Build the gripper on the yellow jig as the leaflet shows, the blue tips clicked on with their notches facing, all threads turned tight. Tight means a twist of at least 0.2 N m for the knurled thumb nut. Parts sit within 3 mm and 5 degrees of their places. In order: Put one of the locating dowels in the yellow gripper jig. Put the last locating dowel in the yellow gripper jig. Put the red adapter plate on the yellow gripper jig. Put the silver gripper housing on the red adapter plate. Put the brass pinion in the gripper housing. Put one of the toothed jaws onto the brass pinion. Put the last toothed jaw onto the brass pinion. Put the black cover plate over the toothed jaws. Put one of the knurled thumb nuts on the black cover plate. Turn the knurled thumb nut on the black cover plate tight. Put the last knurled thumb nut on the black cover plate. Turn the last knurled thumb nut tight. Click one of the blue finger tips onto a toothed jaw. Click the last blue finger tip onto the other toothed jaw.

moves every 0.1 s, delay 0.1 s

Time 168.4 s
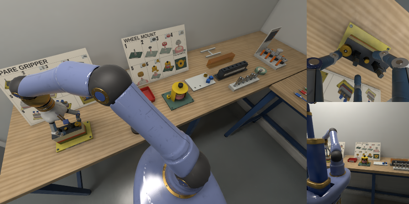C554 R400642318501600500409500458076t500452647i539523647m461522647e477558301 E486554

R499500486t500504500
R499500486t500506499
Rt500508499
Rt500510499
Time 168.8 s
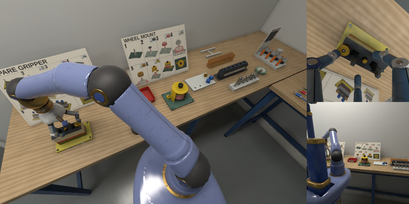C554 R400642317500600500410500456078t500448647i539523647m461522647e477558300 E486554

Rt500512499
Rt500513499
Rt500515499
Rt500516498
R501499487t500517498
R502499483t500517498
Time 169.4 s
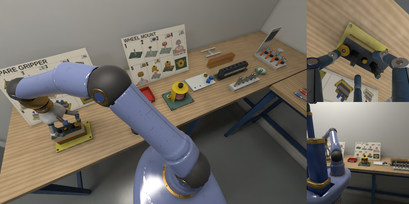C554 R400642317500600500411501455078t500449647i539523647m461522647e476558300 E486554

R502499479t500518498
R503499478t500519497
R504499478t500520497
R506499480t500520497
